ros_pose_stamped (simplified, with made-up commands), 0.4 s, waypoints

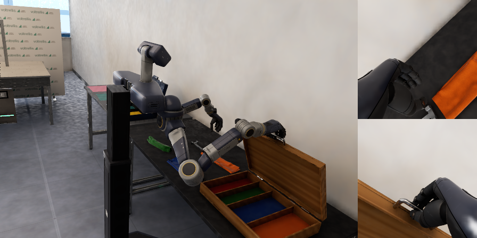R 540 -455 1271, 68 4 -73, 73 4 68, 2, tips 15 39 124, 21 56 126, 4 56 125, -12 56 122, -27 58 109. L 612 148 1044, -9 -1 -100, -99 8 9, 28, tips 15 -25 124, 21 -69 125, 4 -68 125, -12 -69 122, -28 -71 109. Base. Camera -475 -1376 1799, 43 83 -35, 90 -43 8
right_pose: {position: {x: 0.5405, y: -0.4550, z: 1.2714}, orientation: {x: 0.639, y: 0.676, z: 0.267, w: 0.251}}
right_gripper: {position: 0.0021}
right_thumb: {thumb_x: 0.0151, thumb_y: 0.0388, thumb_z: 0.1243}
right_index: {index_x: 0.0209, index_y: 0.0559, index_z: 0.1256}
right_middle: {middle_x: 0.0039, middle_y: 0.0560, middle_z: 0.1252}
right_ring: {ring_x: -0.0124, ring_y: 0.0564, ring_z: 0.1220}
right_little: {little_x: -0.0273, little_y: 0.0582, little_z: 0.1094}
left_pose: {position: {x: 0.6117, y: 0.1481, z: 1.0436}, orientation: {x: 0.679, y: -0.733, z: -0.026, w: 0.036}}
left_gripper: {position: 0.0282}
left_thumb: {thumb_x: 0.0150, thumb_y: -0.0253, thumb_z: 0.1241}
left_index: {index_x: 0.0210, index_y: -0.0685, index_z: 0.1251}
left_middle: {middle_x: 0.0041, middle_y: -0.0684, middle_z: 0.1251}
left_ring: {ring_x: -0.0124, ring_y: -0.0687, ring_z: 0.1217}
left_little: {little_x: -0.0279, little_y: -0.0710, little_z: 0.1092}
base: {forward: 0.0000, left: 0.0000, turn_left: 0.000}

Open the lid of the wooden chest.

right_pose: {position: {x: 0.5881, y: -0.4520, z: 1.2845}, orientation: {x: 0.646, y: 0.681, z: 0.250, w: 0.237}}
right_gripper: {position: 0.0000}
right_thumb: {thumb_x: 0.0153, thumb_y: 0.0417, thumb_z: 0.1235}
right_index: {index_x: 0.0212, index_y: 0.0559, index_z: 0.1247}
right_middle: {middle_x: 0.0039, middle_y: 0.0556, middle_z: 0.1255}
right_ring: {ring_x: -0.0125, ring_y: 0.0563, ring_z: 0.1220}
right_little: {little_x: -0.0280, little_y: 0.0581, little_z: 0.1093}
left_pose: {position: {x: 0.6117, y: 0.1485, z: 1.0435}, orientation: {x: 0.679, y: -0.733, z: -0.026, w: 0.037}}
left_thumb: {thumb_x: 0.0149, thumb_y: -0.0254, thumb_z: 0.1241}
left_index: {index_x: 0.0210, index_y: -0.0683, index_z: 0.1250}
left_middle: {middle_x: 0.0041, middle_y: -0.0687, middle_z: 0.1251}
left_ring: {ring_x: -0.0129, ring_y: -0.0684, ring_z: 0.1220}
left_little: {little_x: -0.0277, little_y: -0.0703, little_z: 0.1091}
base: {forward: 0.0004, left: 0.0000, turn_left: 0.000}
